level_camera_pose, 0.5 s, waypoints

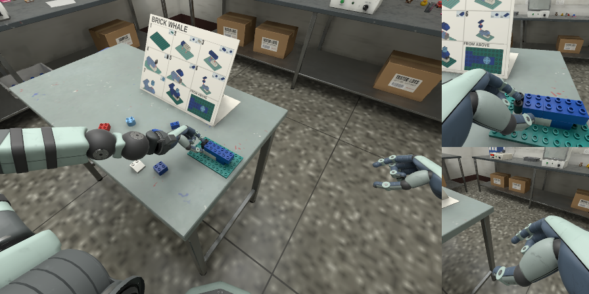R 348 379 245, -64 70 31, 43 -1 90, 28, tips 12 11 104, 13 67 106, 5 37 62, -8 34 55. L -62 472 412, 76 65 -3, -7 4 -100, 15, tips 13 -20 105, 13 -59 105, 5 -36 62, -8 -33 55. Base. Camera 1331, 0 76 65, 100 0 0
R587595311436570531543499590028t500500500i500500500m500500500r500500500 L484618353576565497493504400015t500500500i500500500m500500500r500500500 B500500500

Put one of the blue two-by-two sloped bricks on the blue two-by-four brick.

Ri499501500 L474613357572566520525502403035t500513500i500487500m500500499r500500499
